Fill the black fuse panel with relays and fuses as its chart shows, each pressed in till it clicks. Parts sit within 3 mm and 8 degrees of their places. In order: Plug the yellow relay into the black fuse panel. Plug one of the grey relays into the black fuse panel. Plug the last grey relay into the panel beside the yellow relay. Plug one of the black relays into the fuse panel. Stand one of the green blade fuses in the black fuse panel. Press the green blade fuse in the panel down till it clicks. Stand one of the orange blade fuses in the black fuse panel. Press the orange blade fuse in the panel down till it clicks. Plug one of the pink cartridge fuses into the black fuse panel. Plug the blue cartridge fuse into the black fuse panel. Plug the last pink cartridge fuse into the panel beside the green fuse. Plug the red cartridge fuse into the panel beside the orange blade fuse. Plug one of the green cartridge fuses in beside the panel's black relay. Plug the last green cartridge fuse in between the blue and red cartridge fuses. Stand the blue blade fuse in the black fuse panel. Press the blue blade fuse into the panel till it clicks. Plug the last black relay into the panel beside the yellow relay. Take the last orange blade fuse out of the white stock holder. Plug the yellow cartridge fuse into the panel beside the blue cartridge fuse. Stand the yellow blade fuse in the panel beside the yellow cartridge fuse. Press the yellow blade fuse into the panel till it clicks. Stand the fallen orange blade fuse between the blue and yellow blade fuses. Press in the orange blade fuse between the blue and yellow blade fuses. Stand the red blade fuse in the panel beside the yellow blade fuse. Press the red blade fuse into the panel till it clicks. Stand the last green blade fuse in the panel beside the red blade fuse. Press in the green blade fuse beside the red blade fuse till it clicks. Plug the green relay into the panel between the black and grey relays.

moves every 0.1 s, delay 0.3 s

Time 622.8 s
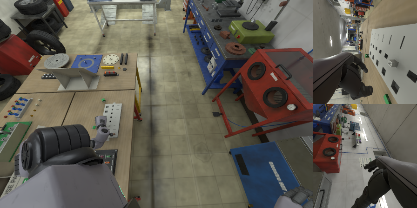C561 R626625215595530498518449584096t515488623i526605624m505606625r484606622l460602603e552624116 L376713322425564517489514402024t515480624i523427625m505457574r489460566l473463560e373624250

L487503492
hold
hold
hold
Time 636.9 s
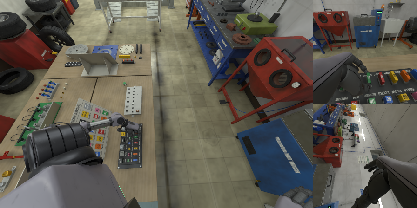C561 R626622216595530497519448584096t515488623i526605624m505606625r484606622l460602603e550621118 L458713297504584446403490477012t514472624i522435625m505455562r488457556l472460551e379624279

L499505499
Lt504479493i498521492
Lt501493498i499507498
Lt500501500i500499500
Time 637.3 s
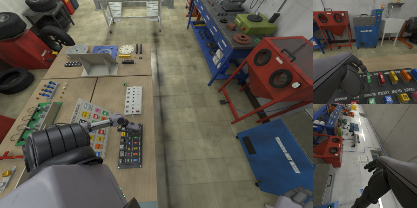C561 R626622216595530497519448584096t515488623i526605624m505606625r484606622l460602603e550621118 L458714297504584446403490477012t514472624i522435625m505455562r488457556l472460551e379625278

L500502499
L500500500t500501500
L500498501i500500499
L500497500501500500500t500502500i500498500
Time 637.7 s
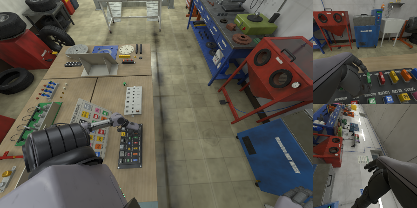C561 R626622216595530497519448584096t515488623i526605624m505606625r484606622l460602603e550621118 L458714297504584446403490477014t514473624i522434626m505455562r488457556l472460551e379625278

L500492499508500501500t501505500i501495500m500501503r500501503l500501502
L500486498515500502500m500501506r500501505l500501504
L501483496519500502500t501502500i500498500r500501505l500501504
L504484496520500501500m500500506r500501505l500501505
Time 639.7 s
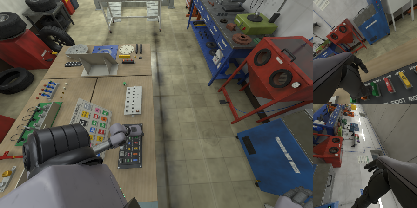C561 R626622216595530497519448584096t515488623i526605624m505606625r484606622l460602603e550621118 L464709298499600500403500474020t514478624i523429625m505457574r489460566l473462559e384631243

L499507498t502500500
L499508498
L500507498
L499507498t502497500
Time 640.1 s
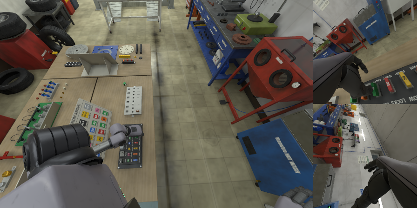C561 R626622216595530497519448583096t515488623i526605624m505606625r484606622l460602603e550621118 L464709298499600501403500474021t514479625i523429625m505457574r489460566l473462559e384631243

L499507497
Lt502496500
L499508497
Lt502496500
Lt502496500
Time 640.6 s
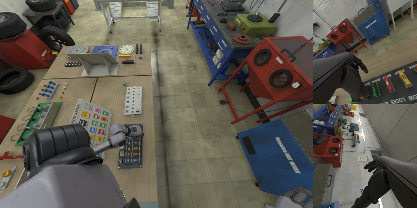C561 R625622216595530497519448583096t515488623i526605624m505606625r484606622l460602603e550621118 L464710298499600501403499474022t515480624i523429625m505457574r489460566l473462559e385631243

Lt502498501
Lt502499501
hold
hold
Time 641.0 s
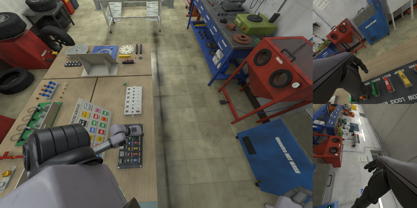C561 R625622216595530497519448583096t515488623i526605624m505606625r484606622l460602603e550621118 L464710298499600501403499474019t515477624i523429625m505457574r489460566l473462559e385631243

L499503499t502500500
L499498500t502501500
L500492500
L500486500t499502500
L500482500
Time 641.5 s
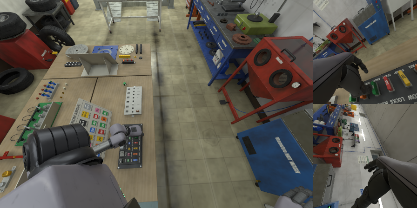C561 R626622216595530497519448584096t515488623i526605624m505606625r484606622l460602603e550621118 L463710298499600500403499474018t516476624i523429625m505457574r489460566l473462559e384631243

L500481500
L500488500
L500496500
hold
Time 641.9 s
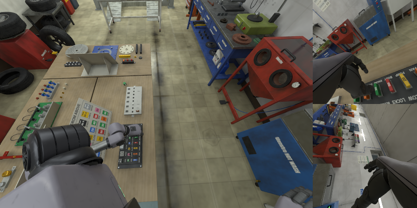C561 R626622216595530497519448584096t515488623i526605624m505606625r484606622l460602603e550621118 L463704298500600500403500474020t516478624i523429625m505457574r489460566l473462559e381628245

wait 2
B501501500
B501507500
B501518500
B501532500
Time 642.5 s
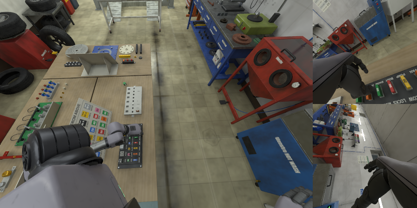C561 R626622216595530497519448584096t515488623i526605624m505606625r484606622l460602603e550621118 L463702298500600500403500474020t516478624i523429625m505457574r489460566l473462559e380627246

B502545500
B502554500
B503560500
B503565500
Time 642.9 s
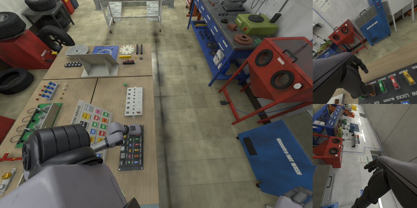C561 R626626218595530498518449584096t515488623i526605624m505606625r484606622l460602603e551625120 L463706298500600500404500473020t516478624i523429625m505457574r489460566l473462559e380631245

B503564500
B502564500
B502558500
B502549500
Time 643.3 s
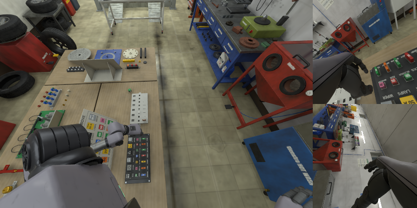C560 R625624217595530497519448584096t515488623i526605624m505606625r484606622l460602603e550623119 L462704298500600501404500473020t516478624i523429625m505457574r489460566l473462559e379629245

B502539500
B501527500
B501513500
hold
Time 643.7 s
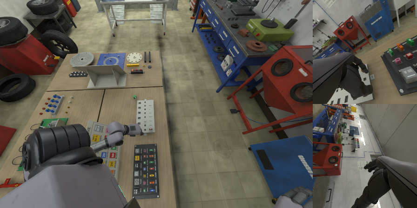C561 R624625216595530498518448584096t515488623i526605624m505606625r484606622l460602603e550624117 L461705296500600500404500473020t516478624i523429625m505457574r489460566l473462559e378630243

hold
hold
hold
hold
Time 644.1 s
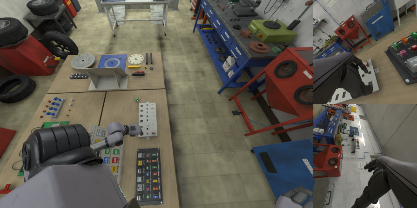C561 R622623216595530496519448583096t515488623i526605624m505606625r484606622l460602603e547622118 L460703297500600500403500474020t516478624i523429625m505457574r489460566l473462559e377628245

L499503513500499500500i500499500
L498506528500497500500t499502500
L496508543500495500500i500499500
L495510550499494500500
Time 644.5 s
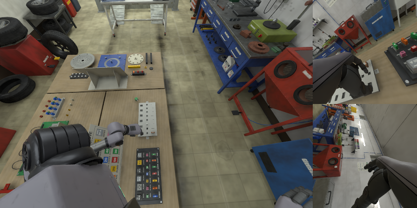C561 R622623216595530497519448584096t515488623i526605624m505606625r484606622l460602603e546622118 L460703298500600500403500474020t516478624i523429625m505457574r489460566l473462559e377628245

L493510556500494501500
L493509558500493501500
L493508556500492500500
L492508556500491500500
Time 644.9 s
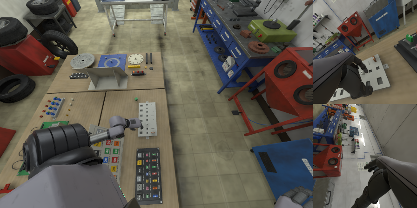C561 R622623216595530497519449584096t515488623i526605624m505606625r484606622l460602603e546622118 L459706310500600500405500469022t515480624i523428626m505457574r489460566l473462559e375628263

L491507557501491500500
L490506556501491500500
L490505556501491500500
L489504556501490500500
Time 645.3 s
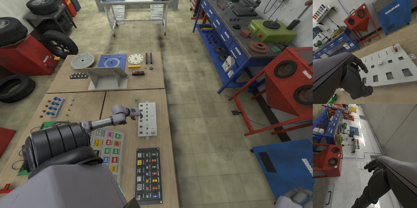C561 R622623216595530497519448584096t515488623i526605624m505606625r484606622l460602603e546622118 L456710337500600498409499458023t515480624i523428626m505457574r489460566l473462559e377626282

L489503557502490499500
L488503556502489499500
L488503555502489500500
L488502551501490500500
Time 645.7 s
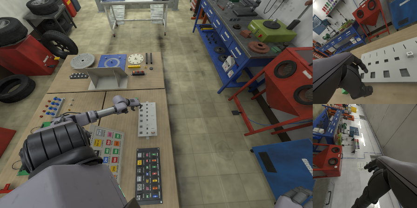C561 R622623216595530497519448584096t515488623i526605624m505606625r484606622l460602603e546622118 L452712361501600499416500446023t515480624i523428626m505457574r489460566l473462559e384627294

L491501541501492500500
L493501530501494500500
L497501514501497500500
L498501505
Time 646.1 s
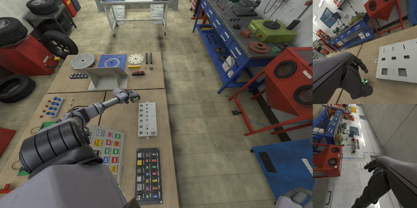C561 R622623216595530497519448584096t515488623i526605624m505606625r484606622l460602603e546622118 L447713384502600500425502434023t515480624i523428626m505457574r489460566l473462559e394629304

hold
hold
hold
hold
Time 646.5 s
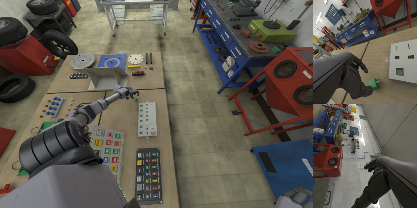C561 R622623216595530497519448583096t515488623i526605624m505606625r484606622l460602603e546622118 L446713392503600501429503430023t515480624i523428626m505457574r489460566l473462559e399630308

hold
L499509502500502501500
L498518503500504501500
L500523503
L500521501
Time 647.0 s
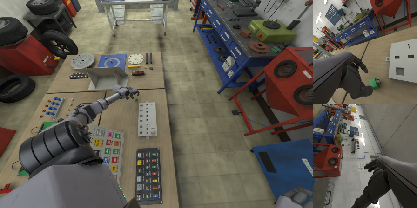C561 R622623216595530497519448584096t515488623i526605624m505606625r484606622l460602603e546622118 L445713392502600502428503430023t515480624i523428626m505457574r489460566l473462559e399630307

L500517500
L500513500
L500509500
L500505500
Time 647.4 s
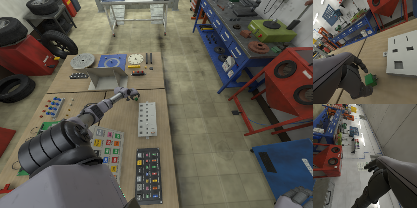C561 R622623216595530497519448584096t515488623i526605624m505606625r484606622l460602603e546622118 L445722393502600501426502433023t515480624i523428626m505457574r489460566l473462559e408633309

L500502500
hold
hold
Lt500496500i499503500
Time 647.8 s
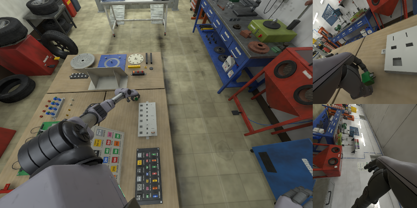C561 R622623216595530497519449584096t515488623i526605624m505606625r484606622l460602603e546622118 L445726393502600501426502433023t515480624i523428626m505457574r489460566l473462559e412634310

Lt500494500i499505500
hold
Lt500495500i499505500
Lt500496500i499505500
Lt500495500i500501500
Lt501496499i500504499
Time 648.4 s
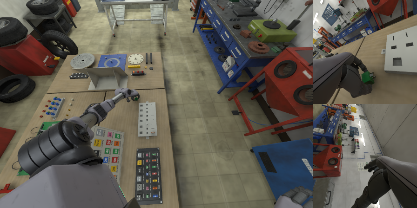C561 R622623216595530497519448584096t515488623i526605624m505606625r484606622l460602603e546622118 L445726393502600501426502433016t515475624i522432626m505457574r489460566l473462559e412634310

Lt501492498i499508498m500500498r500500498l500500498
Lt501490497i499512496m500500497r500500497
Lm500500497r500500497l500500497
Lt502488497i499513496m500500497r500500497
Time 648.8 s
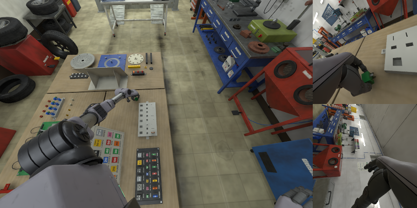C561 R622623216595530497519449584096t515488623i526605624m505606625r484606622l460602603e546622118 L445726393502600501426502433012t515472625i522433626m505457574r489460566l473462559e412634310

L500498500i499511497m500500497r500500497l500500498
L500495500m500500497r500500497l500500498
L499491501
L500486501i499512497m500500497r500499497l500499498
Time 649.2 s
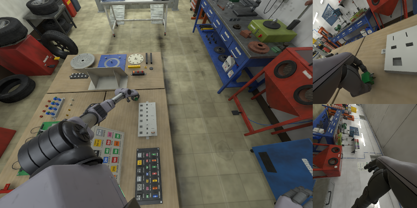C561 R622623216595530497519448584096t515488623i526605624m505606625r484606622l460602603e546622118 L445726393502600501426502433012t514473624i522435625m505457570r489460562l473462556e412634310

L500482500
L500481499t503488497m500500497r500499498l500499498
L500481500
L501486500m500499498r500499498l500499498
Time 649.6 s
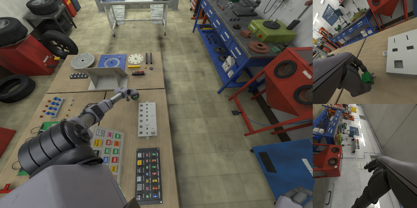C561 R622623216595530497519448584096t515488623i526605624m505606625r484606622l460602603e546622118 L445721393501600502426502433011t514472624i522435626m505457566r488459558l473462554e408633310

hold
L500499500
hold
hold
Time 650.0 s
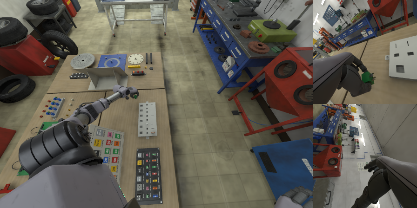C561 R622623216595530497519448584096t515488623i526605624m505606625r484606622l460602603e546622118 L445715393501600502426502433012t514472624i522435626m505456563r488458556l472461551e402630309

L500500500499496500500t503485496i499514495l500499500
L499500500498491500500
L499501499496487500500i499515495
L499501499495484500500
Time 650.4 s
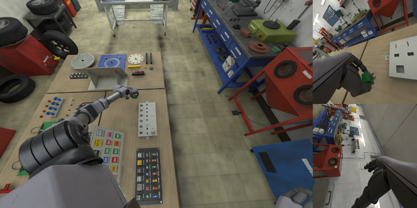C561 R622623216595530497519448584096t515488623i526605624m505606625r484606622l460602603e546622118 L445715393502600501427502432012t514472624i522435626m505456563r488457555l472460551e401630309

L500500498495481501500
L499501497496481501500
L499501497497481501500
L499500497497481501500
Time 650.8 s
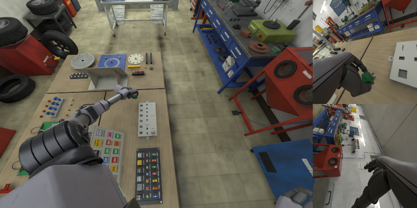C561 R622623216595530497519448584096t515488623i526605624m505606625r484606622l460602603e546622118 L444715392502600497439498421012t514472624i522436625m505456563r488457555l472460551e402632307

L499500496497481501500
L499500496498481501500
L499500496498481501500
L499500495498481501500
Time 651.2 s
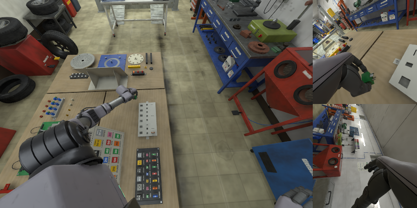C561 R622623216595530497519448584096t515488623i526605624m505606625r484606622l460602603e546622118 L444715391502600491467492406012t514472624i522436625m505456563r488457555l472460551e403634304

L499500495499481501500
L500500495499481501500
L500500494499481502500
L500499494500481502500
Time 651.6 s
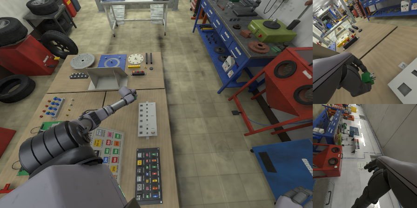C561 R622623216595530497519448583096t515488623i526605624m505606625r484606622l460602603e546622118 L443715389504599489494489401012t514472624i522436625m505456563r488457555l472460551e404637301

L500500493500480502500
L499500494500481502500
L499500494501481502500
L499500493501481502500
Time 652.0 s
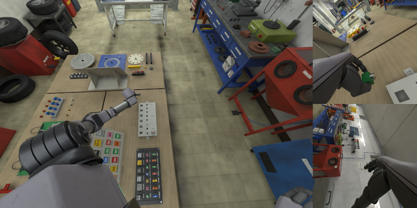C561 R622623216595530497519449584096t515488623i526605624m505606625r484606622l460602603e546622118 L443715386505599490522489403012t514472624i522436625m505456563r488457555l472460551e407640298

L500500492501481501500
L500500492501481502500
L499500492501481502500
L500500492501481502500
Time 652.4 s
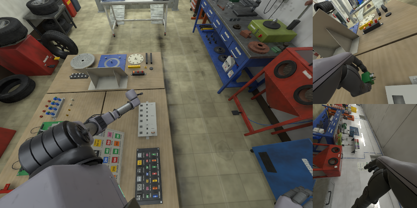C561 R622623216595530497519449584096t515488623i526605624m505606625r484606622l460602603e546622118 L443715384505600492548491413012t514472624i522436625m505456563r488457555l472460551e412642297

L500500492501481502500
L500501492501481502500
L500502492501481502500
L500503492501481503500
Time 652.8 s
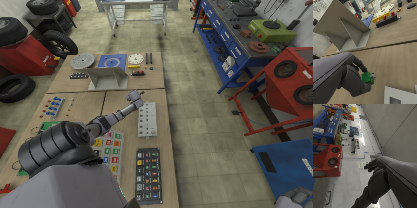C561 R622623216595530497519448584096t515488623i526605624m505606625r484606622l460602603e546622118 L443715380505600495571494430012t514472624i522436625m505456563r488457555l472460551e417644296

L500504492502481503500
L500506492502481503500
L500510492501483502500
L501513494501486502500t505485496
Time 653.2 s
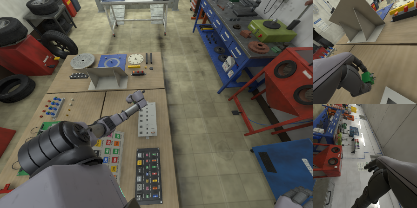C561 R622623216595530497519448584096t515488623i526605624m505606625r484606622l460602603e546622118 L443715377502600498588497452012t514472624i522436625m505456563r488457555l472460551e424646296

L501517496501490502500
L500517498
L500514499
L499511500t502485496
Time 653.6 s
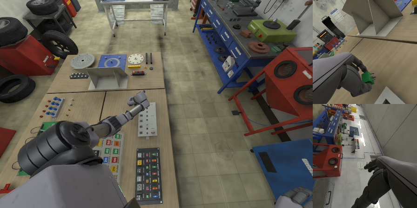C561 R622623216595530497519449584096t515488623i526605624m505606625r484606622l460602603e546622118 L443720374499600501596501473012t515472624i522436625m505456563r488457555l472460551e432646297

L500506501
L500502500
hold
hold
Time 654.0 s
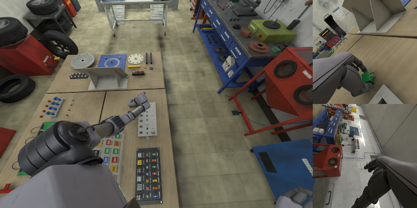C561 R622623216595530497519449584096t515488623i526605624m505606625r484606622l460602603e546622118 L443725374499600501597502475012t516473624i522436625m505456563r488457555l472460551e437646298

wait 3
Lt501492498i499507498
Lt500501500i500501500
Li500499500
hold
Lt501500500i500499500
Lt500501500i500499500
Lt500505500i500495500m500500501r500500501
Lt500507500i501494500m500501505r500502505l500502504
Lt500504500m500502507r500501505l500501504
Li500498500m500501507r500501505l500501504
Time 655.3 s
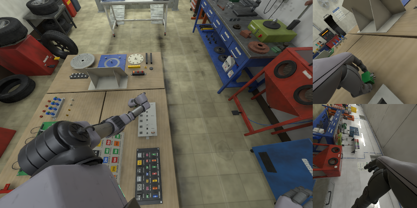C561 R622623216595530497519448584096t515488623i526605624m505606625r484606622l460602603e546622118 L442726374499600501597502475015t515475625i522433626m505456563r488457555l472460551e437646298

Lm500500506r500501505l500501504
Lm500499504r500501505l500501504
Ll500501503
hold
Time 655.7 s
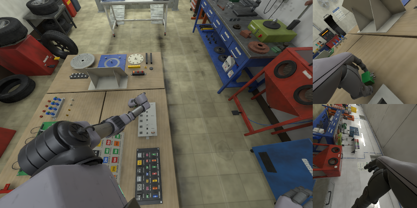C561 R622623216595530497519448584096t515488623i526605624m505606625r484606622l460602603e546622118 L442726374499600501597502475023t515480625i523427626m505457570r488459561l473461555e437646298

hold
L500499500
L500492500
L500481500
L500475501500504500500
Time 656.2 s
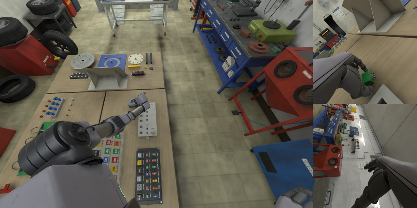C561 R622623216595530497519448584096t515488623i526605624m505606625r484606622l460602603e546622118 L443726374499600501597502475023t515480625i523427626m505456574r489460566l473462559e437646298

L500478504499511499500
L500484505498516499500
L500489506498519498500
L500493506499519498500
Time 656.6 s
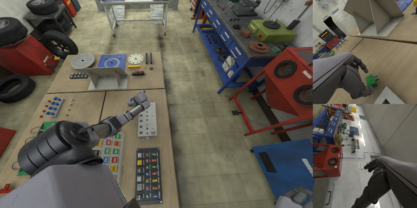C561 R622623216595530497519448584096t515488623i526605624m505606625r484606622l460602603e546622118 L443718374499600501596502471023t515480625i523427626m505456574r489460566l473462559e432647296

L499496505499519499500
L500497505499520499500
L500497506499520499500
L500498506499519499500
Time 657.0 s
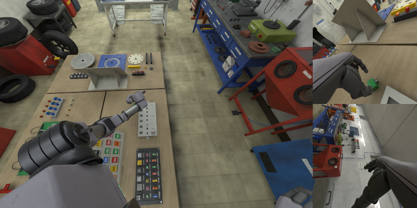C561 R622623216595530497519449584096t515488623i526605624m505606625r484606622l460602603e546622118 L443714376501600499585499447023t515480625i523427626m505456574r489460566l473462559e424646294

L500499506499519499500
L500500505499519499500
L500500504499519499500
L501499505499520499500
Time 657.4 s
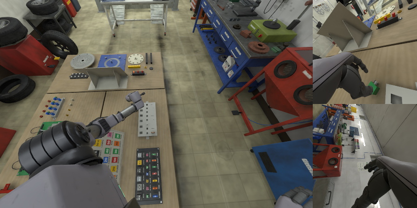C561 R622623216595530497519448584096t515488623i526605624m505606625r484606622l460602603e546622118 L443713379501600497566497425023t515480625i523427626m505456574r489460566l473462559e416645293

L500500505499519499500
L500500505499519499500
L500501504500519499500
L501501504500520499500
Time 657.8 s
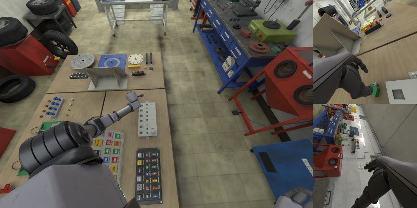C561 R622623216595530497519449584096t515488623i526605624m505606625r484606622l460602603e546622118 L443713381501600495542495409023t515480625i523427626m505456574r489460566l473462559e410643293

L500501504500520499500
L500500504500520499500
L500500504500519499500
L500501503501519499500
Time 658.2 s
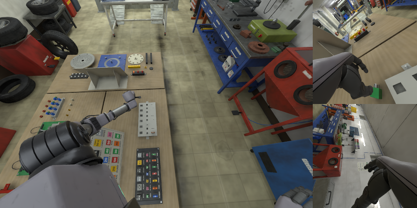C561 R622623216595530497519448584096t515488623i526605624m505606625r484606622l460602603e546622118 L443713382500600494519494402023t515480625i523427626m505456574r489460566l473462559e405641294

L501501503501519499500
L500501502501519500500
L500500502502520500500
L500501501502520499500
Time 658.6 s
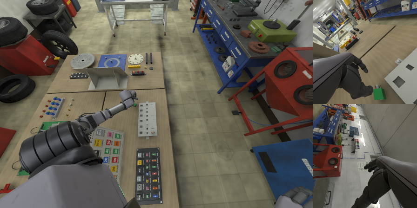C561 R622623216595530497519448584096t515488623i526605624m505606625r484606622l460602603e546622118 L443714384499600495487494401023t515480625i523427626m505456574r489460566l473462559e400637296

L500501501502519499500
L500500501503519500500
L500500500504519500500
L500501499504519500500
